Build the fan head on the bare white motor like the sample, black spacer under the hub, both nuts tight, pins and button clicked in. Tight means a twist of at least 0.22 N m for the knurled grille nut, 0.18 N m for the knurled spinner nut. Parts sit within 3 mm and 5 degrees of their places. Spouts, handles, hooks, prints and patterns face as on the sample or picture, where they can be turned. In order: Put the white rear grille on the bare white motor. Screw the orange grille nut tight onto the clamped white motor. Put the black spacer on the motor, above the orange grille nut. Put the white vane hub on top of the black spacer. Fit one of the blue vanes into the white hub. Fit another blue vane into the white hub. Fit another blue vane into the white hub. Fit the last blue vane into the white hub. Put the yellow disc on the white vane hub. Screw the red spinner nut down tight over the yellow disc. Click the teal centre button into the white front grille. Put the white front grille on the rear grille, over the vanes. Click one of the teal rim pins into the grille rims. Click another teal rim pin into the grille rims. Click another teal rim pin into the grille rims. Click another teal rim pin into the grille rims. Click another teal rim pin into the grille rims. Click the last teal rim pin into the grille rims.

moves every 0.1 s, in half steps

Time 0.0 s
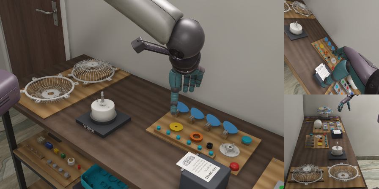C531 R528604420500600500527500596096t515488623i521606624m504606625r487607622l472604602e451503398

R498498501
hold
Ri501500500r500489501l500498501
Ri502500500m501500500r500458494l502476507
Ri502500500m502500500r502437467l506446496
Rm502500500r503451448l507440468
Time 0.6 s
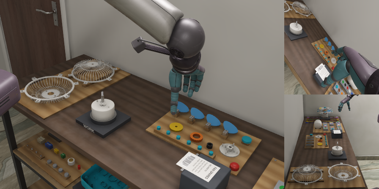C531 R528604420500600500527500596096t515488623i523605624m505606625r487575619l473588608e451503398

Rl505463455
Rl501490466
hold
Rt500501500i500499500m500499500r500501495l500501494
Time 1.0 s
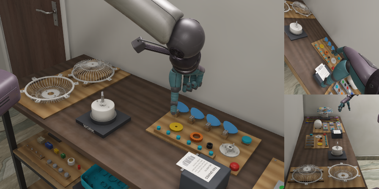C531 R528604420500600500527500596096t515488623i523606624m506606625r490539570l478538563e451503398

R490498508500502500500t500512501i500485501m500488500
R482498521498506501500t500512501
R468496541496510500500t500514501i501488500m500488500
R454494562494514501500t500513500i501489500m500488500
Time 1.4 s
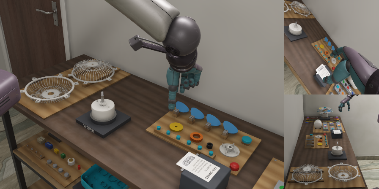C531 R525604423499600499530501595076t515501624i523590625m506594625r490540566l479539560e450501400

R441492580492518502500t500513500i500488500m500488500
R430492596490524503500t500513500i500488500m500488500
R423492604491530505500t500511500i500488500m500488500
R417492610489532506500t500510500i500490500m500488500
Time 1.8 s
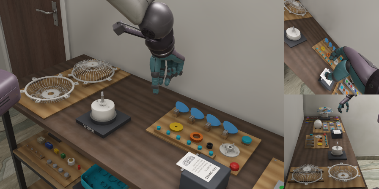C531 R517603435498600495540506592048t515515625i524577625m506580625r490540566l479539560e441493409

R416492613489534506500t500508500i500495500m500495500
R416492613488536507500t500503500i500497500m500495500
R416492613489538509500t500503500m500496500
R417492614489538509500t501512497i499492498m500492498r500500499l500501499
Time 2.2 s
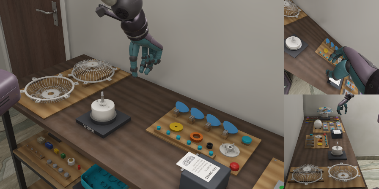C531 R501602456492599489559514579031t515524625i524569625m506570626r490540566l479539560e430487421

R417492614490540510500t500503499i500498499m500498499r500500499l500501500
R417492614490540510500t500498500i500502500m500501500r499500500
R417492614491542512500r500500501
R417492614491542512500i500502501
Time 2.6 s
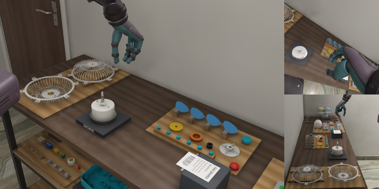C531 R486601475483597485574523563027t515526624i524568625m506568625r490540566l478540560e419484435

R419494613491542512500
R419496613492542514500
R419496613492542514500
R418496612494542515500
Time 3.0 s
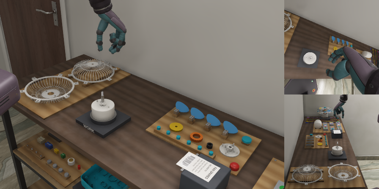C531 R472600493472595486585532542028t515525624i524568625m506568625r490540566l478540560e409486447

R418496612494542515500
R417496610496542514500
R418498609496540514500
R418500609497538515500
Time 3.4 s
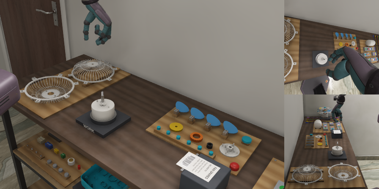C531 R458600512462592491590539520028t515525624i524568625m506568625r490540566l478540560e402490458

R418502609499536514500
R418502609499536514500
R419504606501534513500
R422506603501532513500
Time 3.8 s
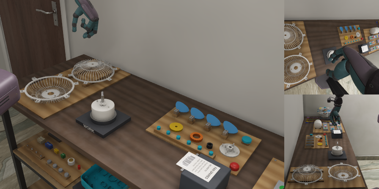C531 R444600531453588498588547501028t515525624i524568625m506568625r490540566l478540560e397496468

R429510594502528512500
R439512579503524510500
R451514561502518508500
R467516543501512506500
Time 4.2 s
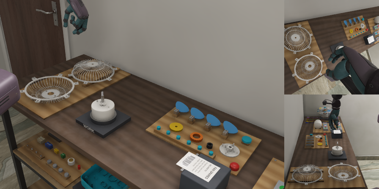C531 R434602545449586506585551490028t515525624i524568625m506568625r490540566l478540560e394502475

R480516525502508504500
R491510512501504502500
hold
hold
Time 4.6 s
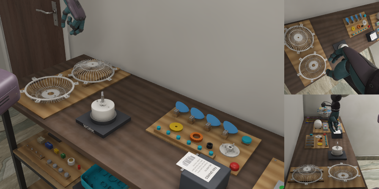C531 R430604549448585508584553486028t515525624i524568625m506568625r490540566l478540560e393504478

hold
hold
hold
R503498494
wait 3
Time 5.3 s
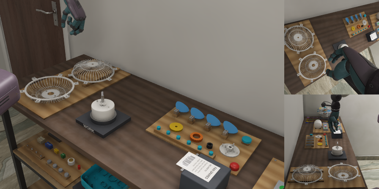C531 R430604549448585508584553486028t515525624i524568625m506568625r490540566l478540560e394504478

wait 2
R501502497
R501512497e495518503
R501524497e495530503
R501536497e496544502
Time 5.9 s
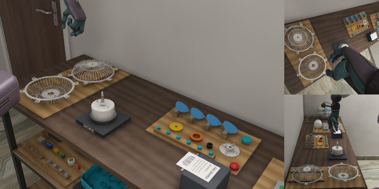C531 R430606549448585508584553486028t515525624i524568625m506568625r490540566l478540560e393506478

R501546497e501550502
R503556496e502556504
R503564496e501560506
R501564497e501560506
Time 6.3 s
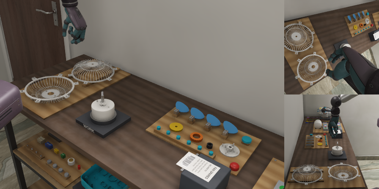C531 R430615549448585508584553486028t515525624i524568625m506568625r490540566l478540560e393515478

R501558497e500558504
R501554497e501556502
R501554497e501556502
R501552497e500554500
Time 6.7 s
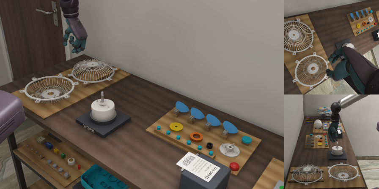C531 R430625549448585508584553486028t515525624i524568625m506568625r490540566l478540560e393524478

R501548497e500554500
R501550497e500554500
R501552497e501556502
R501554497e501556502
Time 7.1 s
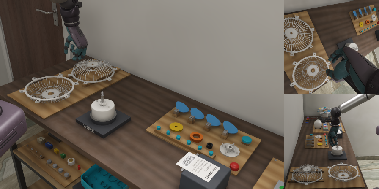C531 R430634549448585508584553486028t515525624i524568625m506568625r490540566l478540560e393533478

R501554497e501556502
R501552497e501556502
R501552497e501556502
R501552497e501556502
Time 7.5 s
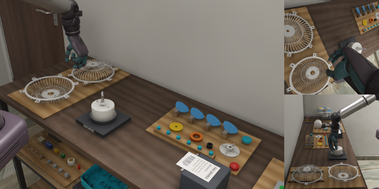C531 R430643549448585508584553486028t515525624i524568625m506568625r490540566l478540560e393542478

R501552497e501556502
R501552497e501556502
R501552497e501556502
R501552497e501556502
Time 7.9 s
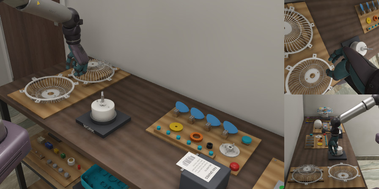C531 R430651549448585508584553486028t515525624i524568625m506568625r490540566l478540560e393551478

R501554497e501556502
R501552497e501556502
R501552497e501556502
R502548499e500554500
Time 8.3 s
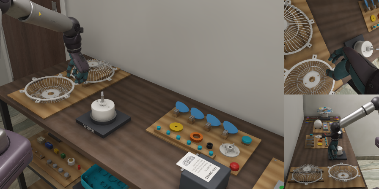C531 R430660549448585508584553486028t515525624i524568625m506568625r490540566l478540560e393560478

R502542499e499552498
R502534499e499544498
R501522497e499532498
hold
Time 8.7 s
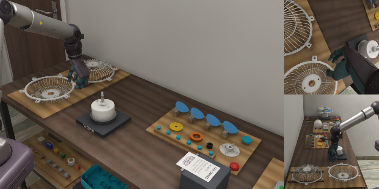C531 R430667549448585508584553486028t515525624i524568625m506568625r490540566l478540560e393568478

hold
hold
R496514497
R490528499
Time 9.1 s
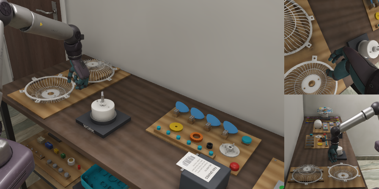C531 R430668549448585508584553486028t515525624i524568625m506568625r490540566l478540560e393569478

R486540499
R485542502
R487542501
R487536501
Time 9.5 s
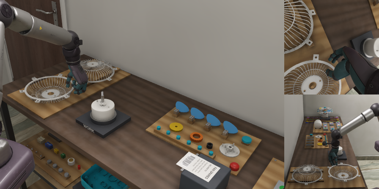C531 R427675549448585508584553486028t515525624i524568625m506568625r490540566l478540560e392571480

R492524498
R496512497
hold
hold
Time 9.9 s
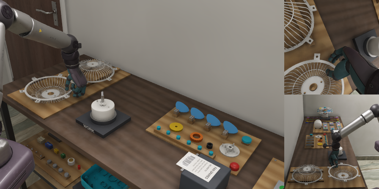C531 R426678549448585508584553486028t515525624i524568625m506568625r490540566l478540560e392572481

hold
Rt500504500i500495500m500496500
hold
Rt500504500i500494500m500496500
Rt500503500i500494500m500496500
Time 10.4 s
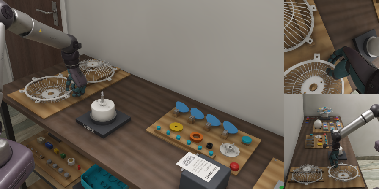C531 R426678549448585508584553486020t515529624i524563626m506564625r490540566l478540560e392572481

Rt500503501i500494500m500496501
Rt500503500i500494499m500496500
Rt500504500i500494500m500495500
Rt500505500i500495500m500494500
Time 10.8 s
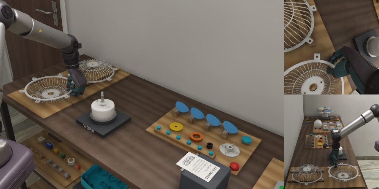C531 R426678549448585508584553486010t515533624i524556625m506559625r490540566l478540560e392572481

Ri500495500m500495500
Rt500505500m500495500
Rt500505500m500495500
Rt500505500
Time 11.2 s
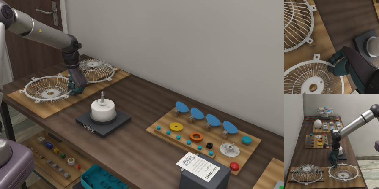C531 R426678549448585508584553486000t515537625i524552626m506552626r490540566l478540560e392572481

Rt501510496i498494498m500496497r500500499l501500499
Rt503530485i495484493m499487491r500500497l501500498
Rt507545469i493475486m498479484l501500497
Rt508547465i491474484m498477483r500500497
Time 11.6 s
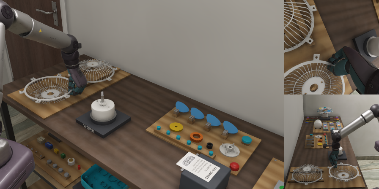C531 R426678549448585508584553486000t516540624i525550625m505551624r490540564l479540558e392572481

Rt508547466r500500497l500500498
R501490497i491474484m498477485r500500497l500500498
R501474497r500500497l500500498
R503450496r500500497l500501498
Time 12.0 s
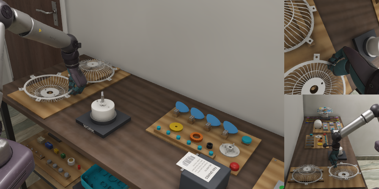C531 R426678549448585508584553486000t515541623i524550625m506550624r490540561l479540555e391572481

R510430492
R525416479r500501497l500501498
R548410462500502500500
R570412445
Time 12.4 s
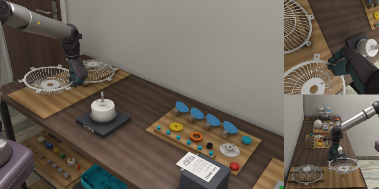C531 R429666548448585508584553486000t515541623i524550625m506550624r490541558l478541553e392566475

R586418432r499501499l500501498
R595426425
R599432423501502502500
R601436422i491474484r500502499
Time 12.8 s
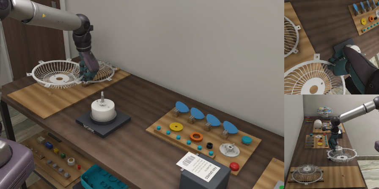C531 R445652536448585509584553485000t515541623i524550625m506550624r490542556l478542551e397560467

R602440421
R601446419
R603450418500502500500
R605454417
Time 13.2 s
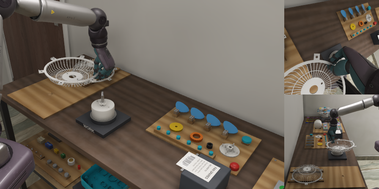C531 R462643523448585510583553484000t515541623i524550625m506550624r490543556l478542551e404556461

R607458416
R607466416500502500500
R605474417
R595488425
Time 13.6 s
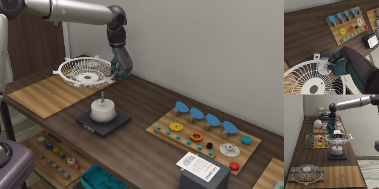C531 R480637510448585510583553483000t515541623i524550625m506550624r490543556l478542551e411556459

R582502434501502502500
R562516450
R541526466
R522526481
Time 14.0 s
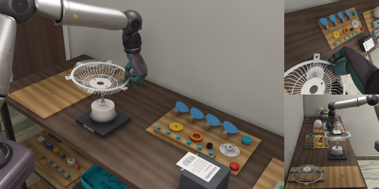C531 R492638501448585511583553483000t515541623i524550625m506550624r490543556l478542551e418558458

hold
hold
hold
hold
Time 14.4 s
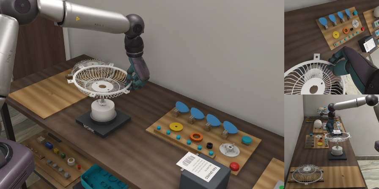C531 R493641500448585511583553483000t515541623i524550625m506550624r490543556l478542551e419559459

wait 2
R497500499
R496500500
hold
Ri491473483m498478485
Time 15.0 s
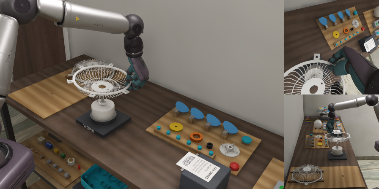C531 R493641500448585511583553483000t515541623i524550625m506550624r490543556l478542551e419558459

hold
hold
R495502496496498493500
R493510495495498487500
R493530495
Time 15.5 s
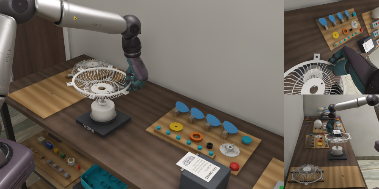C531 R493642500451587509585550483000t515541623i524550625m506550624r490543556l478542551e418558459

R495548496
R501558497
R501556497
R499546498
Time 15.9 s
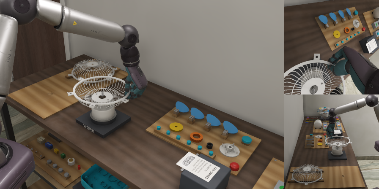C531 R492651500453588508586548482000t515541623i524550625m506550624r490543556l478542551e418559461

R498536496500500500500
R499522498
hold
hold
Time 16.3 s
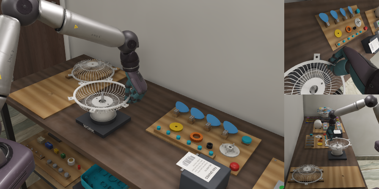C531 R492655500453588508586547482000t515541623i524550625m506550624r490543556l478542551e419561462

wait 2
R498498501
R500500504
R500506504
R501512502
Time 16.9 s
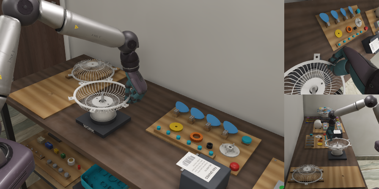C531 R492656500453588508586547482000t515541623i524550625m506550624r490543556l478542551e419561463

R499514498
R498514496
R499512498
R499510498i491472483m498479486
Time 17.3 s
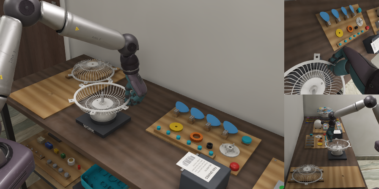C531 R492659501453588508586547482000t515541623i524550625m506550624r490543556l478542551e419562464

hold
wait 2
R499498498500500500500t506537478i493478488m498484490
Rt502514495i498492497m499494497
R498498496t500499500i500501500m500501500
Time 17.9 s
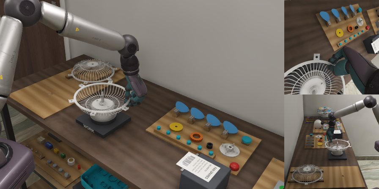C531 R492659501454588508586547482000t516540624i524550626m506551625r490543556l478542551e420562464

Rt500497500i500503500m500503500
Rt500496500i500505500m500505500
Rt500487500i500517500m500515500r500498504l500498504
Ri500515499m500513500l500499503
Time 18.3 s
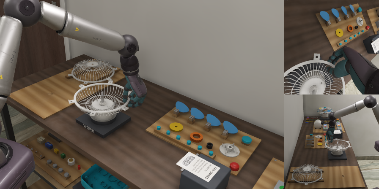C531 R492659500453588508586547482009t515534624i524558626m506558625r490543557l478541552e420562464

Rt500493500i499509499r500498506l501498506
Rt500499500i500502500m500502501l501499503
R504490498i500500501r500500504l500500503
R511474496r500500502l500500502
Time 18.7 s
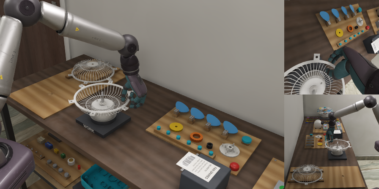C531 R493659500453588508586547482025t515527624i524567625m506566625r490541563l478540557e420562464

R519460494r500500502
R522456495r500500502l500500501
R518464495l501500501
R510478497
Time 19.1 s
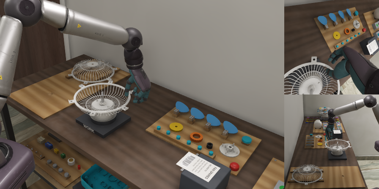C531 R496653500453588508586547482024t515527624i524567626m506566626r490541565l478540559e420561462

Rr500499501
hold
Rl500500501
hold
R501498497t500494500i500506500m500506500
R511492494499500498500t500482500i500518500m500518500
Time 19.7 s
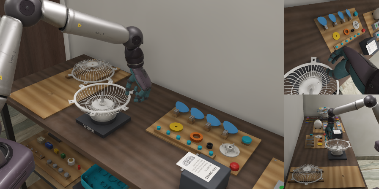C531 R496652500453588508586547482027t515526624i524568626m506568626r490540566l479539560e421561462

R524484489500500496500t500482500i500517500m500518500
R545484482498500492500
R564490476498498488500
R585500467498498483500
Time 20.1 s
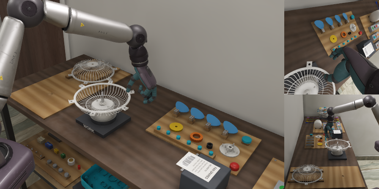C531 R501650498456589508588545482061t515509624i524585626m506585626r490540566l479539560e423562462

R601508463496498480500
R611514457495498475500
R615522455494498473500e548540517
R616528454496498472500
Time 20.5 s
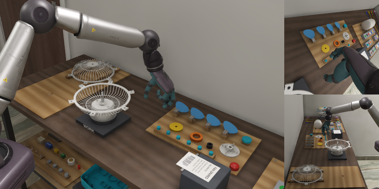C531 R521652491468595505593532482062t515508624i524585626m506586626r490540566l479539560e431567464

R615532455495498471500
R614538458495498471500
R609544458495498471500
R604552461496498472500
